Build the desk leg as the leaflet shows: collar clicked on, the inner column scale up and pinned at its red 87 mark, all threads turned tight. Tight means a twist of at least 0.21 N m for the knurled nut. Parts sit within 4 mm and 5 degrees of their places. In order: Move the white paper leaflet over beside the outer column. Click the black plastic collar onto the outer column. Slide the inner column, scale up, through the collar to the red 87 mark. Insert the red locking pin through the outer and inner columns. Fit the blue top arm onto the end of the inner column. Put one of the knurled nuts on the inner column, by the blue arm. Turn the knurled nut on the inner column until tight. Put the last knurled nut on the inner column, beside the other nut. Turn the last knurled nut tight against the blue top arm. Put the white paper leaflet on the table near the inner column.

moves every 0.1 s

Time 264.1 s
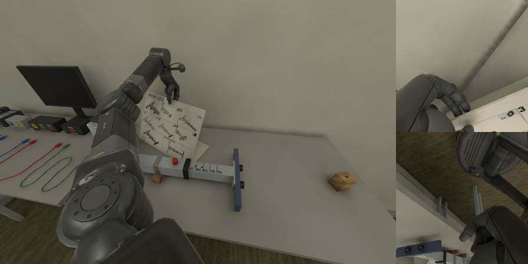C538 R597606230465499594462592487027t515518624i515576625m507544574r490540566l479539559e579587124 L461585424478593471461464415021t515469623i523433625m506433625r490460565l479461559e435554350 E550537

hold
Lr500500501
hold
L501499500
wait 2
L501499500t501495500i500504500m500505500
hold
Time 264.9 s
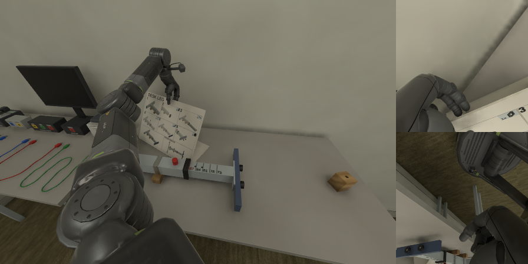C538 R596606230465499594462592487027t515518624i515576625m507544574r490540566l479539559e579587124 L461585424478593470461464415025t515473624i523433625m506433626r490460566l478461559e435554350 E550537

Lt500495500m500506500
Lt500496500i500504500m500506500
Lt500497500m500506500
Lt500496500i500504500m500506499
Lt500496500i500504500m500506499
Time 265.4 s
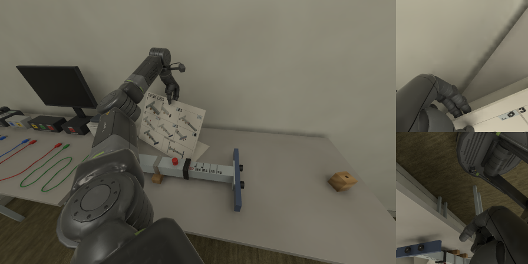C538 R596606230465499594462592487027t515518624i515576625m507544574r490540566l479539559e579587124 L461585424478593470461464415013t515467624i523438625m506442625r490460566l478461559e436554350 E550537

Lt500496500i500504500m500505500
Lt500496500i500504500m500504500
Lt500496500i500504500m500499500
Lt500498500i500504500m500499500
Lt500501500i500505500
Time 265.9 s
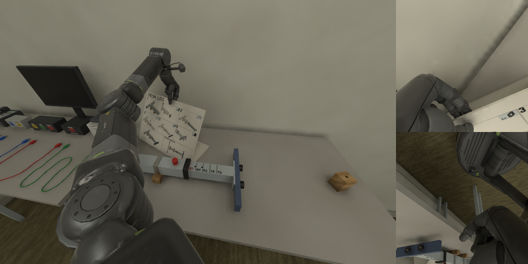C538 R596606230465498594462592487027t515518624i515576625m507544574r490540566l479539559e579587124 L461585424478593470461464415004t515463625i523445625m506444626r490460566l478461559e436553350 E550537

Li500505500
Lt500498499i500501500m500501499
Lt501488496i499503498m499506497r500500498l500499499
Lt502479492i498507496m499510495r500500497l501500497
Lt503474489i498510495m499512494l501499497
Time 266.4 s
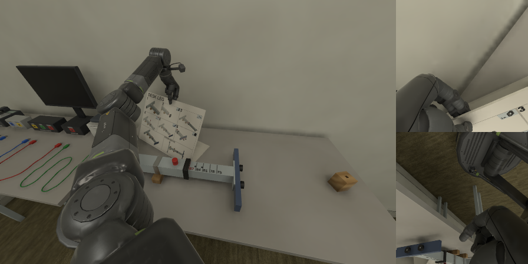C538 R596606230465499594462592487027t515518624i515576625m507544574r490540566l479539559e579587124 L461585424478593470461464415000t515461624i523448624m506445625r490459565l479461558e435554350 E550537

Lt503476490m499513494r500500497
L498496496502500498500r500500497l501500498
L493491489504500496500l500500498
L486486481507501494500t503478490m500513493r500500497l500500498
L482482474510501493500
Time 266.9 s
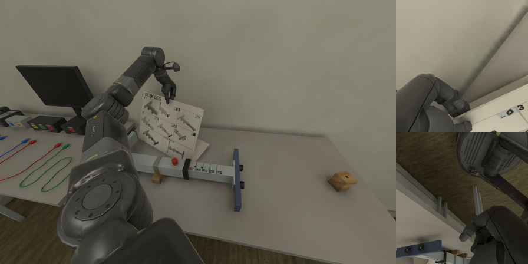C538 R596606230465499593462592487027t515518624i515576625m507544574r490540566l479539559e578587124 L457582420483596477458472414000t515459624i524448624m507446625r491460560l479460554e427554346 E550537

L480479471511500492500r500500497l500499498e449502467
L481478471511500491500e454503465
L484476476509500492500e466505471
L490470483507500494500r499499498l500499498
L495465490504500497500
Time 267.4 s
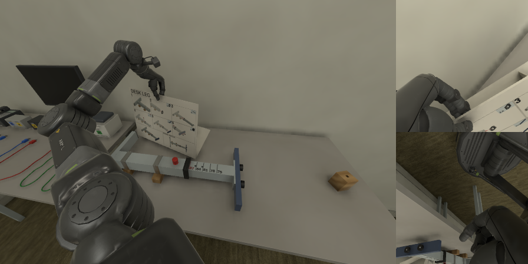C538 R596605230465498593462592487027t515518624i515576625m507544574r490540566l479539559e579587124 L450571409495600493456491411000t516460624i524448625m508447625r490459557l479459552e407555332 E550537

L498462495
L500462498500500500500i497511495m498511494r500498499
L501461498500500499500
L505461494500499500500
L514459487500497500500
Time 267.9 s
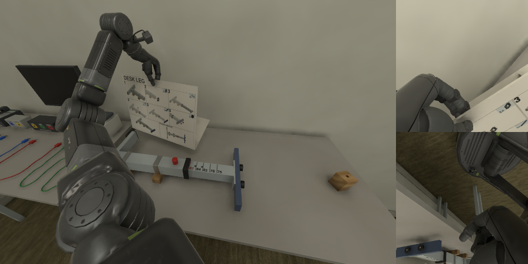C538 R596605230465499594462592487027t515518624i515576625m507544574r490540566l479539559e579587124 L449553407497600494456493410000t516460624i524447625m508447625r490457556l478459551e413553337 E550537

L525462479500496501500
L533470472
L536479470499498501500
L535485471
Re500501500 L533489473499499501500e507493504
